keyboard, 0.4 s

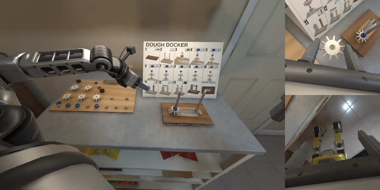R 259 124 74, 0 100 0, 82 0 -57, 110. L -1 274 401, 59 71 38, 54 0 -84, 55. Base. Head 35 40. Camera 413, 0 64 77, 100 0 0

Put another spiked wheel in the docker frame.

L> d84 r31 s28 q1 x6
